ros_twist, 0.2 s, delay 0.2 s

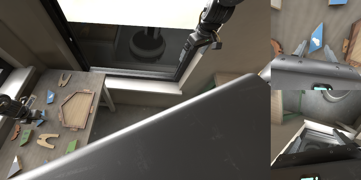R 390 -450 327, 0 0 -100, 0 100 0, 110. L 520 425 23, 0 0 -100, -33 -94 0, 60. Base. Camera 109 -26 776, 43 -19 -88, -40 -92 0

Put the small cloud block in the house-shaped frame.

right_twist: {linear: {x: 0.000, y: 0.000, z: 0.000}, angular: {x: 0.00, y: 0.00, z: 0.00}}
right_gripper: {position: 0.110}
left_twist: {linear: {x: 0.000, y: 0.000, z: 0.000}, angular: {x: 0.00, y: 0.00, z: 0.00}}
left_gripper: {position: 0.060}
cmd_vel: {linear: {x: 0.000, y: 0.000}, angular: {z: 0.00}}
